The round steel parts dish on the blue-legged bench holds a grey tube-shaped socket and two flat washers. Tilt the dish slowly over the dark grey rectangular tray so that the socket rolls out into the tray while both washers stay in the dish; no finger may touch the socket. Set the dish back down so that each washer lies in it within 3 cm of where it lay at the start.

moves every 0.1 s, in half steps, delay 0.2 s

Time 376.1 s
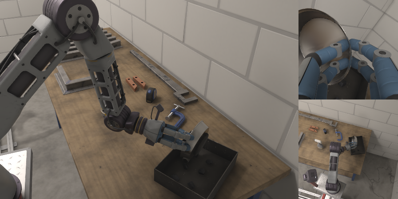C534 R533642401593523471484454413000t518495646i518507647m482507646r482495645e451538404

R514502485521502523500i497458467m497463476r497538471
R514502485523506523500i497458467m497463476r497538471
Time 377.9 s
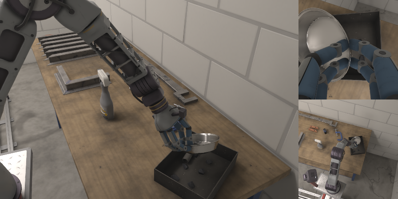C534 R526642400550583476434519427000t518495646i518507647m482506646r482494645e439520385

R462494525525530499500i497458467m497464477r497538470
R458494528522530498500i497458467m497464477r497538470
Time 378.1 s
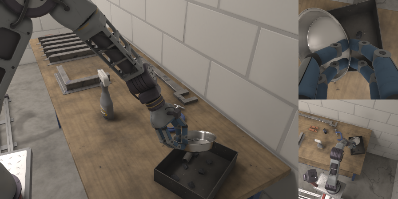C534 R523642402548585477428523434000t518495646i518507646m482506646r482494645e437519385

R453496531521530497500i497458467m497464477r497538470
R451496532520530495500i497458467m497464477r497538470
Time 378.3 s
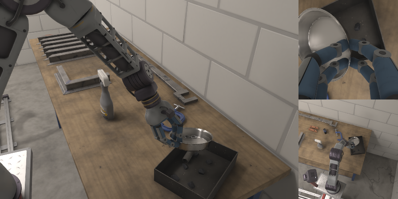C534 R518642405546586479422529445000t518495646i518507647m482506646r482494645e435518385

R449496535520532495500i497458467m497464477r497538470
R446500537519532493500i497458467m497464477r497538470
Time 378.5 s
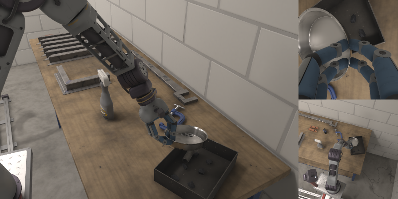C534 R513641409546587481417534457000t518495646i518507646m482506646r482494645e432517386

R442500540519532493500i497458467m497464477r497538470
R438500540516532492500i497458467m497464477r497538470
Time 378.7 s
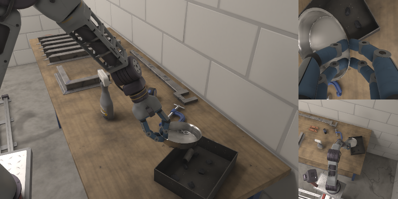C534 R507642413545587481413539470000t518495646i518507646m482506646r482494645e429516388

R435500544514532492500i497458467m497464477r497539470
R429500545512532493500i497458467m497465477r497539470
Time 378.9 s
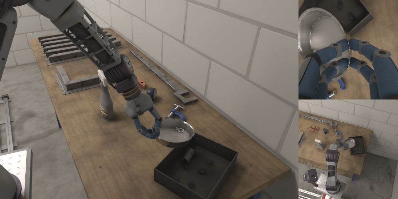C534 R501642417545587481411542483000t518495646i518507646m482506646r482494645e425515389

R427500546512532493500i497458467m497465477r497539470
R422502549510530494500i497458467m497465477r497539469
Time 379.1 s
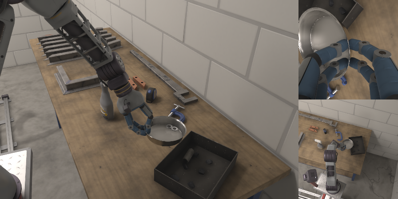C534 R491642423545587479411546499000t518495646i518507646m482506646r482494646e422515392

R416504551507528496500i497458467m497465477r497539469
R409506550503526498500i497458467m497465477r497539469
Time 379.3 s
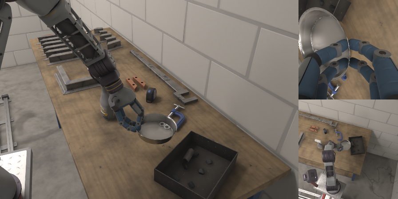C534 R485642427545587478412547507000t518495646i518507646m482506646r482494646e419515395

R406510550500524500500i497458467m497465477r497539469
R406516550500524500500i497458467m497465477r497539469
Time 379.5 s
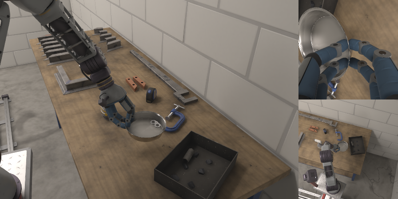C534 R475643432543587475414548517000t518495646i518507646m482506646r482494646e415515399

R409524550500524500500i497458467m497465477r497539469
R413532550500526500500i497458467m497465477r497539469
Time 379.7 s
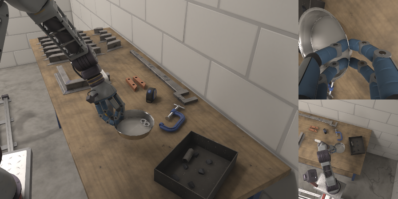C534 R465644438541586471416548524000t518495646i518507646m482506646r482494646e412517403

R421548547498526501500i497458467m497465477r497539469
R433564540498522501500i497458467m497465477r497539469
